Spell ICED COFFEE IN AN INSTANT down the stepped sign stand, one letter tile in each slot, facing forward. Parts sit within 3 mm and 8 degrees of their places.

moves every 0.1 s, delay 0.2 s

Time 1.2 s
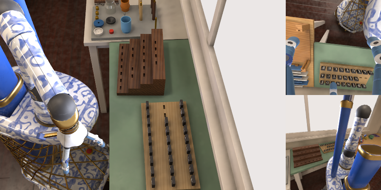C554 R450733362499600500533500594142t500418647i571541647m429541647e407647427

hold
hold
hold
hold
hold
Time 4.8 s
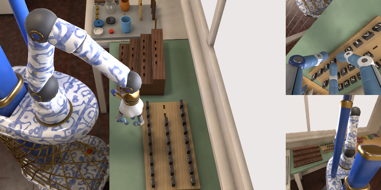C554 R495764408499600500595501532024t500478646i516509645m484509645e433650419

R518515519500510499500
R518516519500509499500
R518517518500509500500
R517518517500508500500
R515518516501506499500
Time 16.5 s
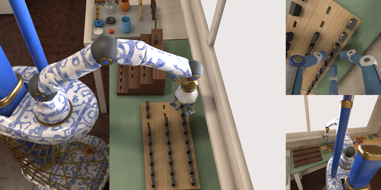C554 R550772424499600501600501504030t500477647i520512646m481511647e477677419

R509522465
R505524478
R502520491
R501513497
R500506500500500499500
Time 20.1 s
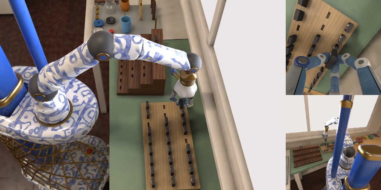C554 R547766433499600500600501503007t500484647i507507643m495507644e474673424

R486489553
R485489553500501502500
R485489553
R485489554
R486489553501501502500
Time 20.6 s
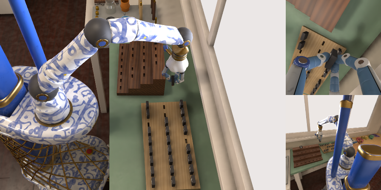C554 R540760460496600500600504502007t500484647i507507643m495507644e470671435

R486489552
R486490552
R485490553500500501500
R485490553
R486492551500501501500
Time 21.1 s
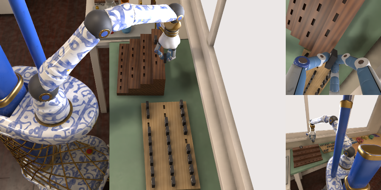C554 R533754488494600500600506501007t500484647i507507643m495507644e469673448

R487498546
R489507538
R493517524
R497522511
R499519503
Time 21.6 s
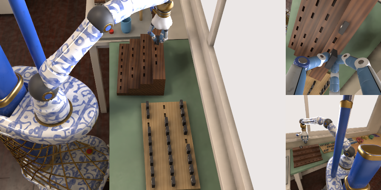C554 R526753513493600499600507499007t500484647i507507643m495507644e469680461

R500513501
R500506499t500513494i494493496m506490495
R500502499
hold
hold
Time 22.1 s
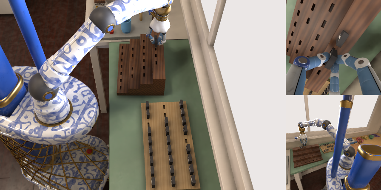C554 R525761516493600500600507500007t500484647i507507643m495507644e470683463

R500501499501500500500
R500503499502501500500
R500504499503501500500
R500505499
R499506499
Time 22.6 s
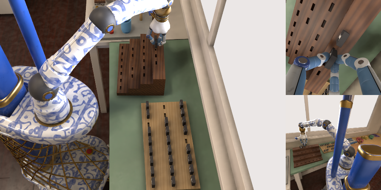C554 R525762516493600501600507499007t500484647i507507643m495507644e470682463

R500506500
R500506500
R500506500
R500506499
R500504500
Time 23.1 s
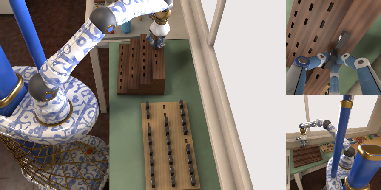C554 R525765516493600503600507499007t500484647i507507643m495507644e470682462

R500502500
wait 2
Rt500511495i496494497m506493496
R500501500t500504498i498498499m502497498
Rt500499500i501500500m499500500
Rt500499500i501501500m499501500
Rt500498500i502501500m498501500
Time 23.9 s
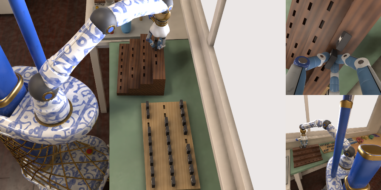C554 R525766516493600503600507499008t500483647i507507644m494507644e471683462

R500499499t500498500i502501500m498501500
R500492499t500495499i505502500m494503500
R500485499t500495500i508503502m490504502
R502477495t500497500i508503502m490503502
R505474487i507502502m492502502
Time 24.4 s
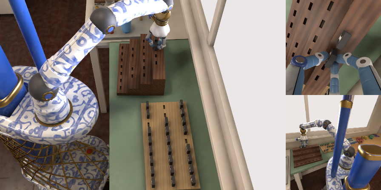C554 R525765515493600503600507499017t500479647i511509644m491509644e471682462

R512483473
R517495461499499499500i503501501m497500501
R520508453
R521514451499499499500
R522518450499499498500
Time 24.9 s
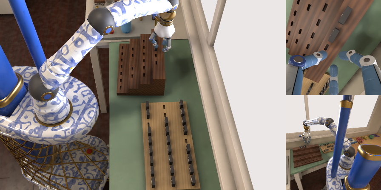C554 R530757503494600503600506500030t500476647i519511646m481511647e470678456

R522518449499498498500
R521518449499498498500
R521518449499498498500e510503475
R521518450499499498500
R521519450499499498500
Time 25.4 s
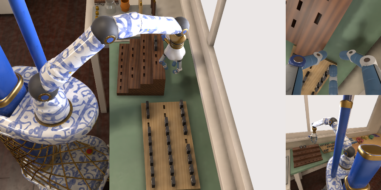C554 R541767477497600501600503502030t500476647i520512646m480511647e474677444

R520521452499499498500
R518523457500499498500
R514525468
R508526480
R504521491499500499500
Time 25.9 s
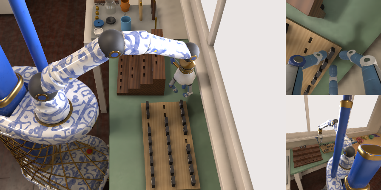C554 R551778452499600501600501504030t500476647i520512646m480511647e480682433

R501514496
R500507499
hold
hold
hold
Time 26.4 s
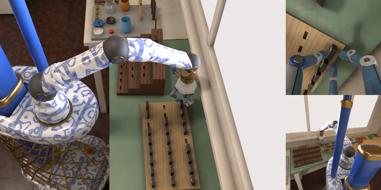C554 R553786449500600500600500504030t500476647i520512646m480511647e484686431

hold
R500505500
R501510499
R501514499
R500515499t500504500i498499501m503499500
R500513500t500506500i496498501m505497500
R500509500i496497500
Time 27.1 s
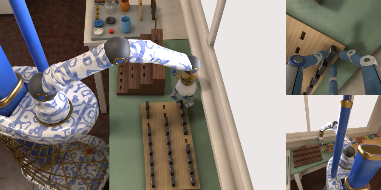C554 R553789448500600500600500504030t500476647i520512646m480511647e485688431

Rt500506500i495497500m505497500
Rt500506500i495497500m505497500
R500500500t500501500i495497500m505497500
Rt500504498i496497498m504497498
Rt500508495i492494494m508494494
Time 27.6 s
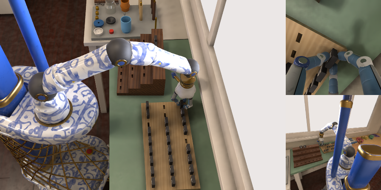C554 R553794448500600500600500504018t500483648i515509647m486509647e486690431

Rt500514493i488492491m512492491
R500498500t500514493i490492493m511491492
R500493500t500514493i493492495m507491494
R500485501t500513494i496492497m504491496
R498473505i497492497m504490496
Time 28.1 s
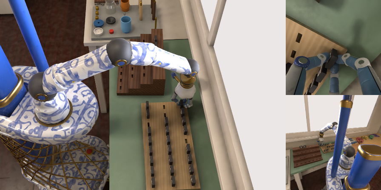C554 R553794448500600500600500504008t500484647i507507643m493507644e486690431

R495463511i497491497
R488460522500500501500i492493495m508492495
R483462533500500502500
R479467541500501502500
R477472544500501502500
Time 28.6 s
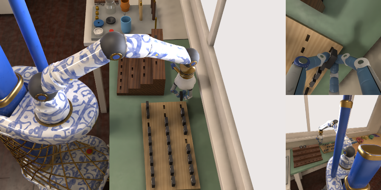C554 R551779453500600500600500504008t500484647i507506644m493507644e481682433

R476474545500501503500
R476475546500501503500
R477476546500502503500
R476475546
R477476545500501502500
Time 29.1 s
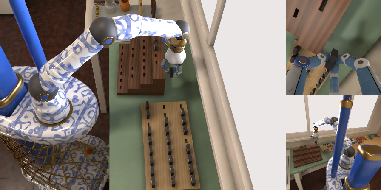C554 R539764476497600500600503503007t500484647i506507643m494507644e473675442

R477478544500501502500
R480487539500501502500
R483496532
R489509520
R495519510501500501500
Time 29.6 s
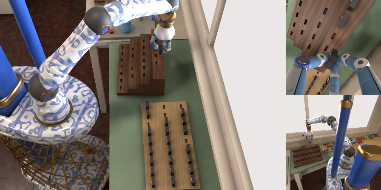C554 R528753498494600500600506500007t500484647i506507643m494507644e468674452

R499520503
R500514500
R500506499
hold
R500500500
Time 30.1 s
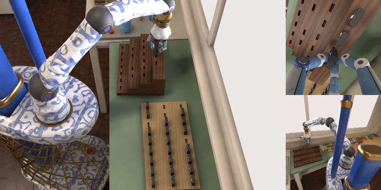C554 R525760504492600500600508500007t500484647i506507643m494507644e469676456

hold
hold
R500502499
R499504499
R499506499
R500506500
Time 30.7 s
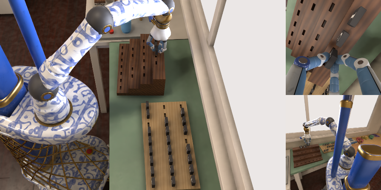C554 R525761504492600500600508500007t500484647i506507643m494507644e469676456

R500506500
R500506500
R500506500
R500505500
R500505500
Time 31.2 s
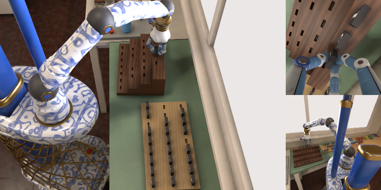C554 R525765504492600500600508500007t500484647i506507643m494507644e470677456

hold
hold
hold
Rt500513494i494493495m507493495
R500501499t500507496i499497498m501496498
Rt500498499i508502502m492502502
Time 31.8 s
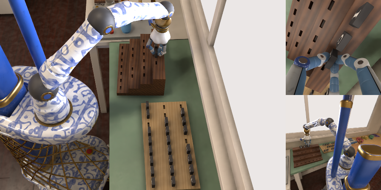C554 R525766504492600500600508500007t500484647i506507643m494507644e470678456

Rt500493500i513504503m487505503
R500500500t500493500i514505504m485505503
R500498500t500494500i511504502m489504502
R499493500t500498500i504502501m496502501
R500485499
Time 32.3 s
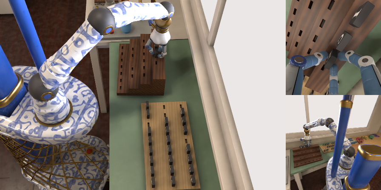C554 R525767504492600500600508500028t500477647i518511646m482511646e470678456

R501475496t500501500m501500500
R503470490i499500500
R505473478
R508481466500500500500
R511491455
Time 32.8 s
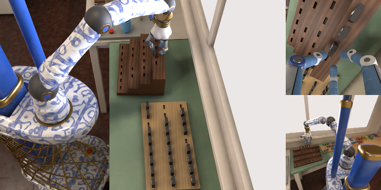C554 R525756501493600501600507500031t500477646i520512647m480512647e468675454

R513499448500500499500
R514506446500499499500
R513509445
R513511446
R513511446499500499500
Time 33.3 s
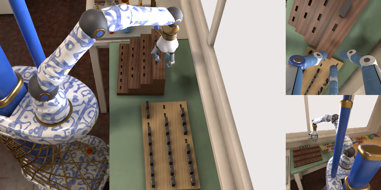C554 R531754476494600501600506501031t500477646i520512647m480512647e466668442

R513511447
R513511447500499499500
R513511446500499499500
R513510446499499498500
R512510447
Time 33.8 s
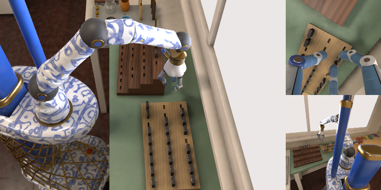C554 R538760448495600501600505502031t500477646i520512647m480512647e468668431

R513511446
R513512445500500499500
R513511446500499498500
R512511447
R512511447
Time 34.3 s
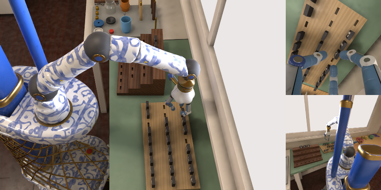C554 R544766420497600501600503503031t500477646i520512647m480512647e472672419

R513511447499500498500
R513511446499499498500
R513511446
R513512447
R512515449500500499500
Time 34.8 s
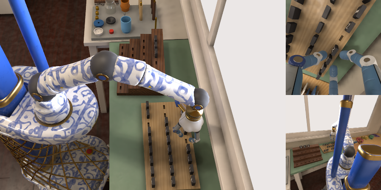C554 R551772392498600500600502504031t500477646i520512647m480512647e477680407

R510518455
R508522467499500498500
R506524479
R503519491
R500513497
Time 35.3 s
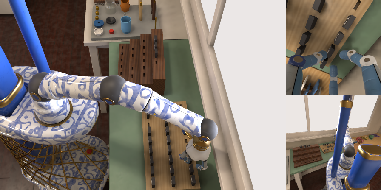C554 R556781370499600500600501504031t500477646i520512647m480512647e483696395

R500506500
R500502500500500500500
hold
hold
R500504500
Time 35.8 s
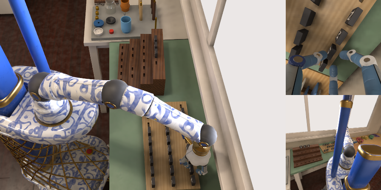C554 R557786368500600500600500504031t500477646i520512647m480512647e484700394

R500510500
R499515499
R499515500t500502500i498498500m503498500
R500513500t500505500i496497500m505497500
R500509500i496497500
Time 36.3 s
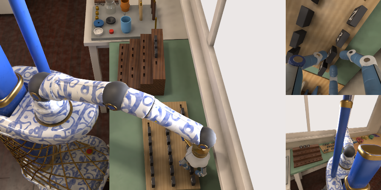C554 R557790368500600500600500504031t500477646i520512647m480512647e485702394

R500505500t500505500i495497500m505497500
Rt500505500i495498500m505497500
Rt500505500i495498500m505497500
Rt500499500i499499500m505496500
Rt500503499i497497498m503497498
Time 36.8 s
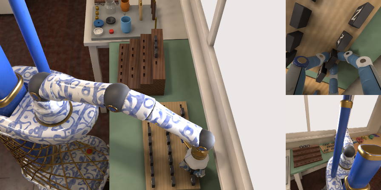C554 R557794368500600500600500504018t500483647i514509647m486509647e485704393

Rt500508496i492494495m508494495
R500498500t500513494i487492492m511492492
R500492500t500514493i487491492m512491492
R500484500t500514493i492492495m509491494
R499472504i496492497m506491495
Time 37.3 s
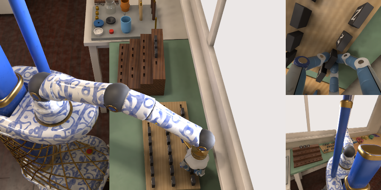C554 R557793368500600500600500504008t500484647i507507644m493507645e485703393

R497463509t500513494
R495461518i496491496m505490495
R493464528
R490469540500500501500i497490496
R488473548
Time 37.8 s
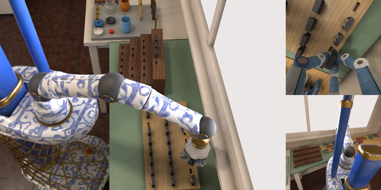C554 R555778373500600500600500504007t500483647i507506644m493506645e482694396

R486479553500501502500t500514493m504490496
R485484555e487476522
R485487556501501502500t500515493i498491497m503489496
R485489556
R485489557
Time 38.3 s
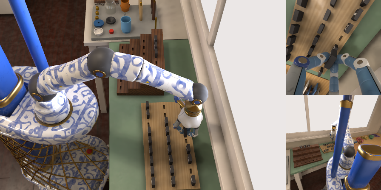C554 R549766399499600499600501504007t500483647i507506644m493506645e475677408

R485489557500501502500t500515492i499490497m502489496
R486489556
R486490556501501502500i500490498
R485490557
R485489557500501502500
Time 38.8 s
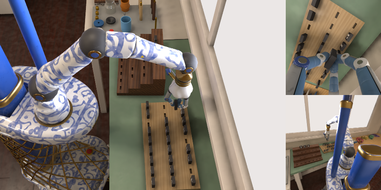C554 R541761429497600499600503502008t500483647i507505644m493506645e469669420

R485489556
R485489557500500502500
R485490556501500502500
R485490556
R485490556501501501500
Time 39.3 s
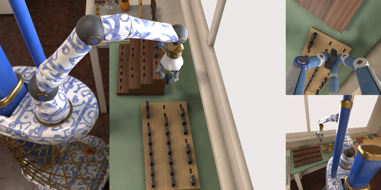C554 R533755458495600499600505501008t500483647i507505644m493505645e465666432

R485491556500501501500t500517492m501489497
R486497552
R488504545
R491515530
R496523515
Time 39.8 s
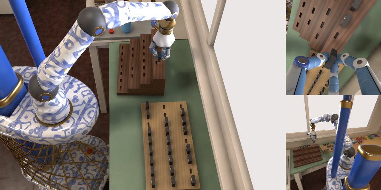C554 R526752487493600499600507500008t500483647i507505644m493505645e465668444

R499522505
R500515501
hold
hold
hold
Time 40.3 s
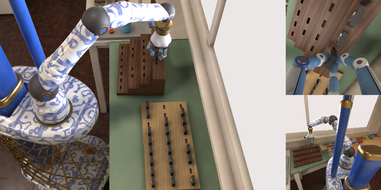C554 R524761493493600500600507500008t500483647i507505644m493505645e467671449

R500500500
hold
R500502499502500499500
R501504499503500499500
R501505499502500499500
R500506500
